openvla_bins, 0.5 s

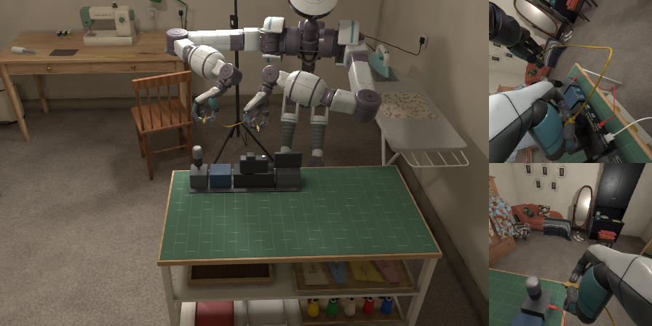R -187 -189 2085, -3 98 17, -100 -5 7, 0, tips 24 44 133, 27 71 136, 9 56 78. L 63 -157 2095, 24 97 8, 97 -24 1, 0, tips 24 -43 133, 28 -70 135, 9 -56 78. Base. Camera 1319, -1 -81 -58

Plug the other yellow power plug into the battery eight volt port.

107 180 179 129 128 130 0 128 124 130 127 131 130 128 128 129 107 194 167 129 139 132 0 130 118 122 130 137 122 128 128 128 128 128 128
